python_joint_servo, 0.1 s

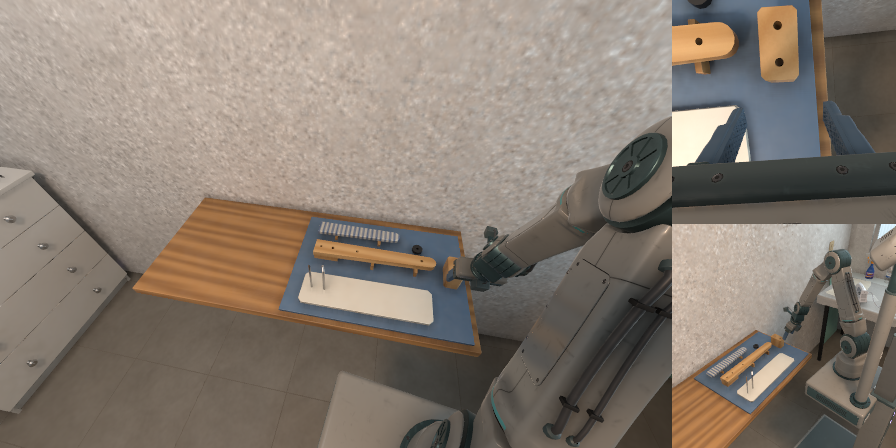R joints 17 25 9 132 24 4 142, 496 -44 123, 34 4 -94, 10 -99 -1, 72. Torso joints 580. Base. Camera 0 174 772, 66 21 -72, 30 -95 0
arm.servo_j([0.288, 0.433, 0.161, 2.312, 0.413, 0.068, 2.479])
arm.gripper.move(0.072)
torso.move(0.580)
base.move(0.000, 0.000, 0.000)

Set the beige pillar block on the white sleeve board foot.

arm.servo_j([0.212, 0.461, 0.099, 2.249, 0.429, 0.088, 2.507])
